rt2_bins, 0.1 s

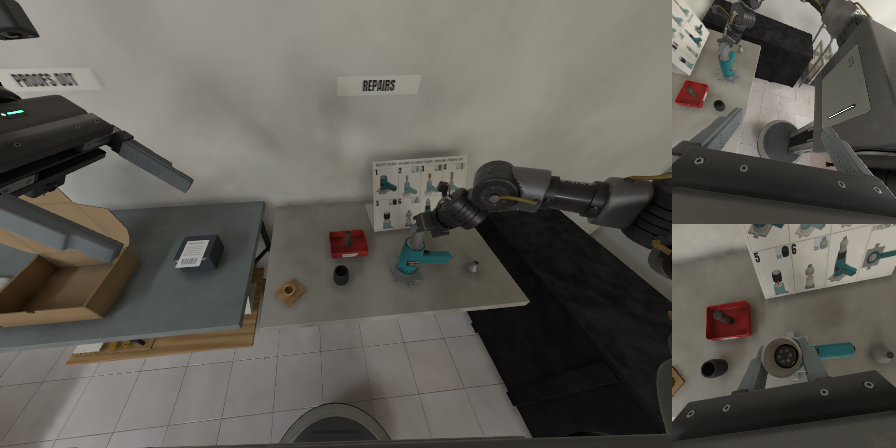R 619 -280 989, 54 9 -84, 17 -99 0, 41. L 314 188 1344, -10 -74 -67, -99 1 13, 110. Base. Camera 132 -2 1496, 71 -2 -71, -2 -100 0

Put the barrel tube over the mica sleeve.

0 128 128 128 128 128 128 184 128 128 128 128 128 128 0 128 128 128
